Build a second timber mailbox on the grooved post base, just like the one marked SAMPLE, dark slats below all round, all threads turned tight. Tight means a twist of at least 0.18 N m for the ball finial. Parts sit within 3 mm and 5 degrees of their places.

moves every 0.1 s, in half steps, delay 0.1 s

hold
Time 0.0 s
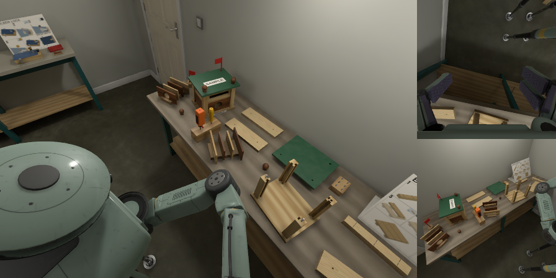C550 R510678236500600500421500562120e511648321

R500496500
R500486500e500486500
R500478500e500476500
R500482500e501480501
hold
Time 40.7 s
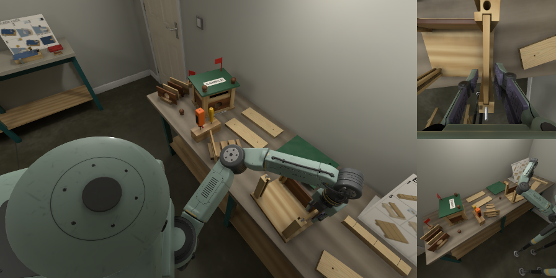C550 R602691315500600500547500412032e524655354

R500462500
R486448511500496500500
R461450529500488500500e464472512
R438460548501482501500e438474528
R423474556500480500500e424486539
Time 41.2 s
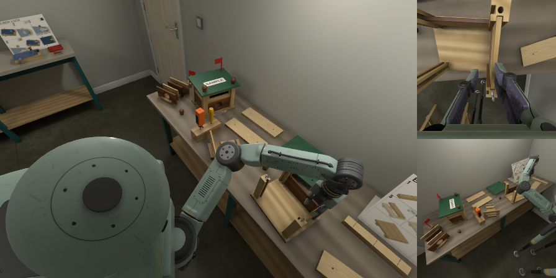C550 R594679321500600501554501416032e517649356

R418484561500476500500e414494543
R416488566499476501500e413498539
R415488564500476503500e413500533
R418488561500476503500e414500526
R418488564500476503500e412502523
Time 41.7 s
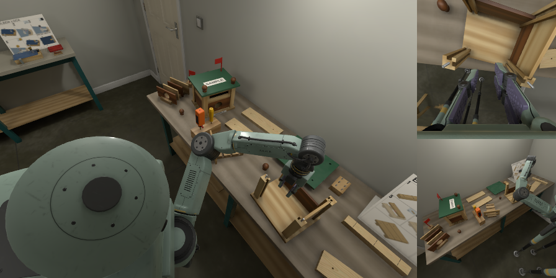C550 R571675338500600500571500430032e492648366

R416488566499476501500e412504517
R416492563500476500500e412506512
R416496563501476501500e411504505
R429500553500480503500e421496498
R451506538499486501500e445498497
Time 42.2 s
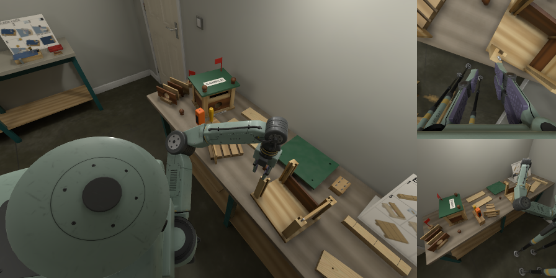C550 R549674355500600500585500447032e468649368

R471508522501492501500
R488504508
hold
R501500501499500501500
hold
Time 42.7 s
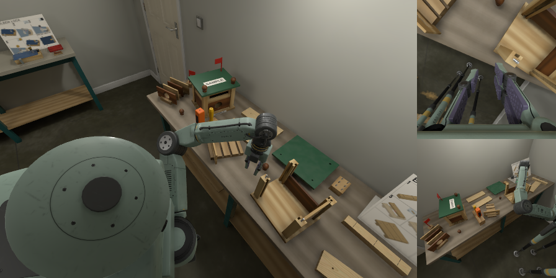C550 R545675357499600500587501450032e464650368

hold
Re503508503
Re512522510
hold
hold
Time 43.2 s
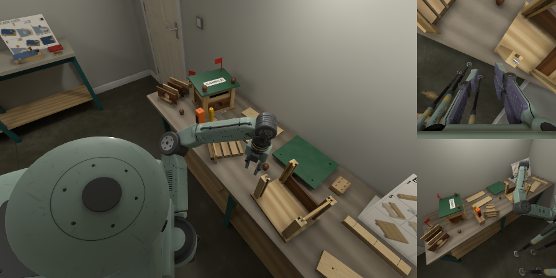C550 R545675358499600500587501450032e465653370

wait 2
B500501500
B499504499
B497509498
B496513497
B495516496
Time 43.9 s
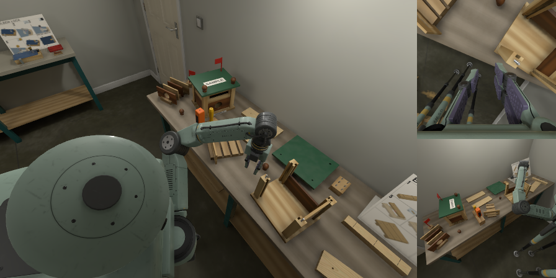C550 R545675359499600500587501450032e465653373

B494519496
B493523495
B492526494
B491529493
B490532493
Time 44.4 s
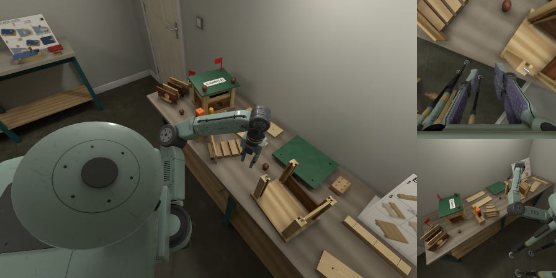C550 R541675369499600500586501448032e461653384

B489535493
B488536492
B488538491
B488540491
B487542491
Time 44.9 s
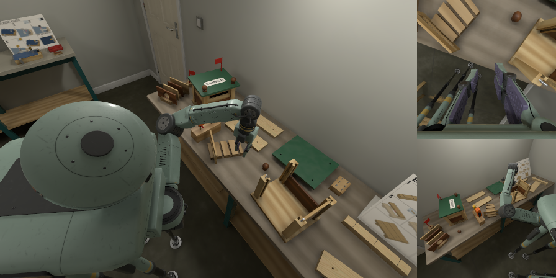C550 R536675384499600500584501446032e456653402

B487543490
B487544490
B487543490
B486544490
B486544490
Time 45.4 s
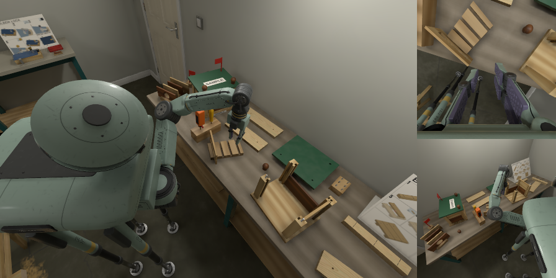C550 R530675402499600500582501442032e451653424

B487543491
B487543490
B487542490
B487540491
B488537492
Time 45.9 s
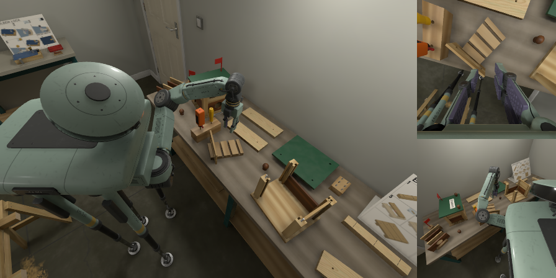C550 R525675421499600500580501439032e447653445

B489536492
B490534492
B490531493
B491528494
B493524495
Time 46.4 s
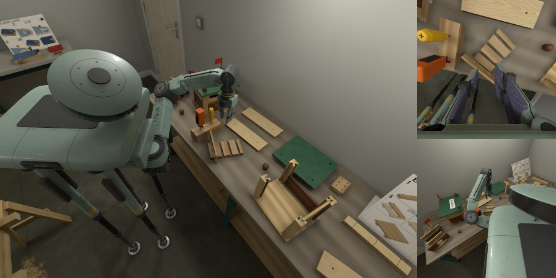C550 R521675436499600500578501437032e444653461

B494521495
B494519495
B495515497
B496511498
B498507498
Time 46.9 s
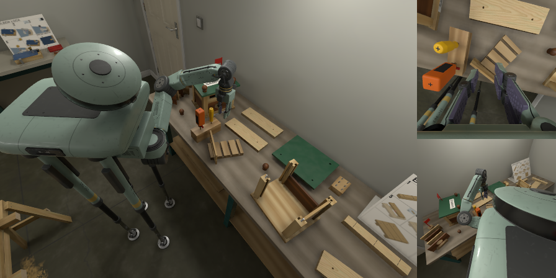C550 R519675444499600500577501436032e443653470

hold
hold
hold
hold
hold
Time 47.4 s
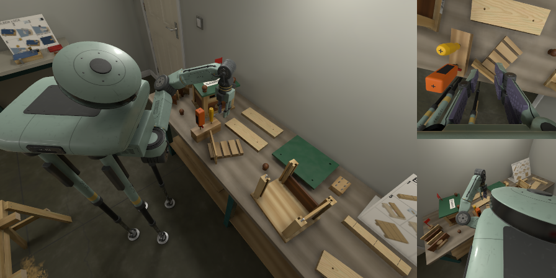C550 R519675445499600500577501436032e443653470

R517500509e504484493
R538500519e515470486
R557500531500502500500e536478485
R574500540e557492487
R581500545e567500486
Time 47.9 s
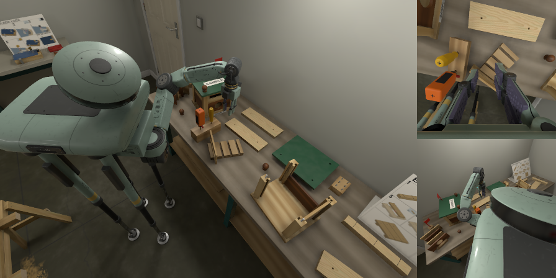C550 R531675451498600500576501435032e450649468

R581500545501502499500e570500484
R579500543e570502481
R574500540501502499500e567502478
R557502531e554500479
R542502524
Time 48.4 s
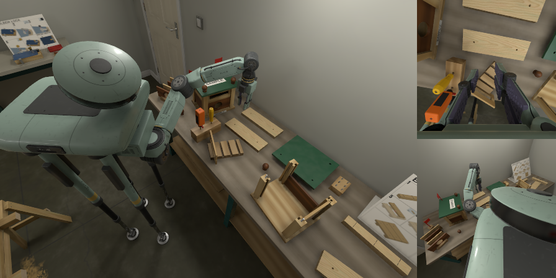C550 R551675462498600499575501434032e469649462

R522500512
hold
hold
hold
hold
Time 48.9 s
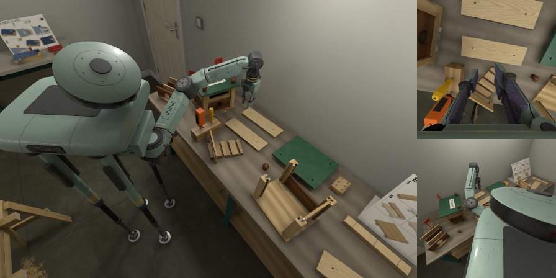C550 R554675463499600500575501434032e471649461

B501498505
B502496513
B503494522
B504492530
B505490538
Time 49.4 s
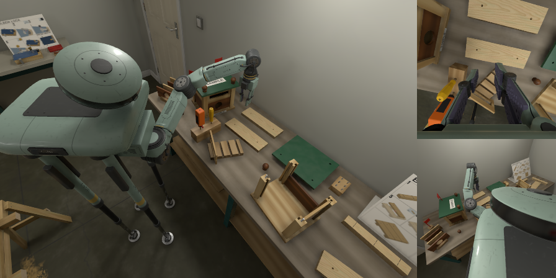C550 R550675472499600500579501439032e468649464

B506487545
B507485554
B508484560
B509482565
B509481569
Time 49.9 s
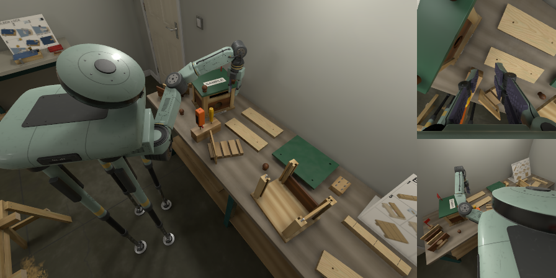C550 R533675497499600500590501457032e455649472

B510480573
B510480576
B511479579
B511478580
B511479576
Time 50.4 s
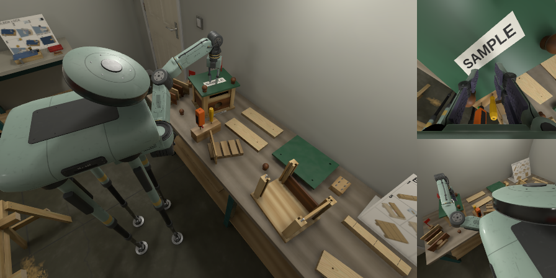C550 R501675526499600499599501485032e433649480

R500500500 B511480575
B510481573
B510481572
B509482567
B508483561
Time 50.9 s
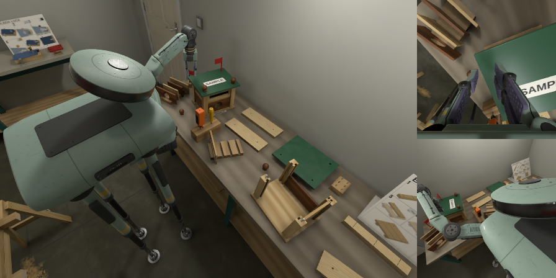C550 R465675544499600499599501512032e412649480

B507485553
B506487546
B505489540
B504491532
B503494524
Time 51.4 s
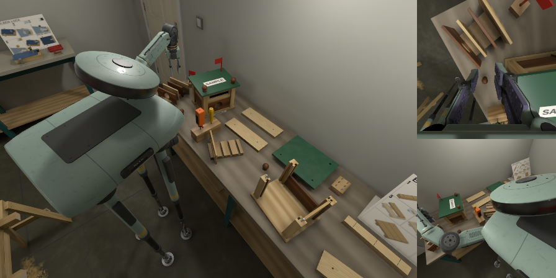C550 R441675549499600499596501529032e400649478

B502496514
hold
hold
hold
hold
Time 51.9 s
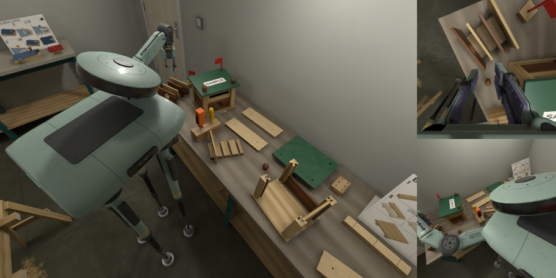C550 R438675550499600499595501531032e398649477

R501524513500486500500
R504550527500472500500
R504576543500458500500
R506590550501448499500e509534521
R506594553503446500500
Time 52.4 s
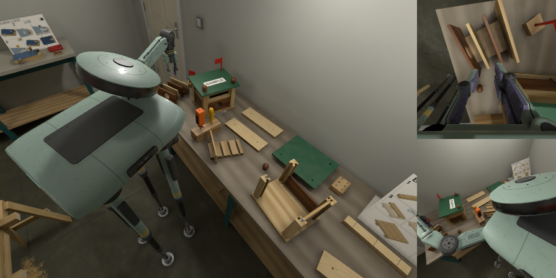C550 R439690558500600499582501558032e400656482

R504592551503448500500
R506576538503460500500
R504556527501472501500
R501528513501486501500
R500508503501496499500
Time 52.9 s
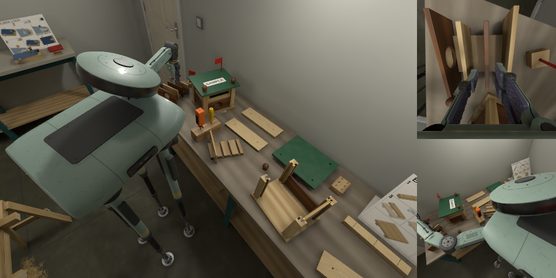C550 R439707567499600499559501581032e403664487

hold
hold
R500518500500498500500e496502498
R500534500
R499540501
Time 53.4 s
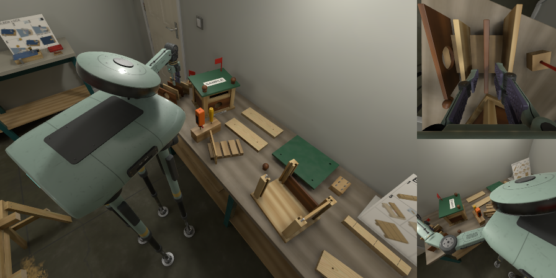C550 R439711567500600500558500582032e402666486

R500534500
R500520500
hold
hold
R500500500500500500477
hold
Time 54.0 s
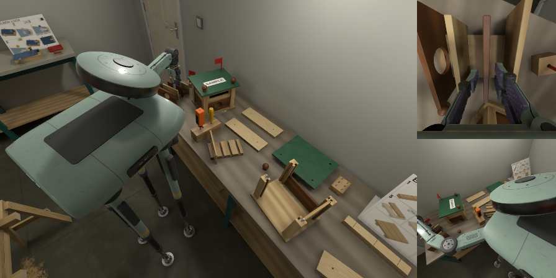C550 R439716567500600500558500581032e401668486

hold
hold
hold
hold
R500500500500500500497
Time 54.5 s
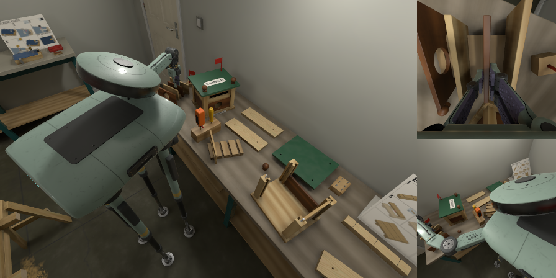C550 R439716567500600500558500581010e401668486

hold
R500496500
R500474500
R500446500
R501420499e517456495
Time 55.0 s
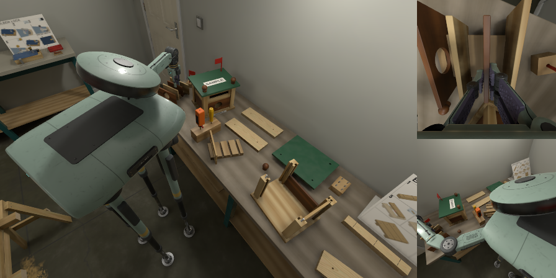C550 R439712567500600500558500581010e402666486

R502406493e521446494
R504406472500496500500
R507426444500494500500
R511452418500490500500
R515476403500488500500e436478450
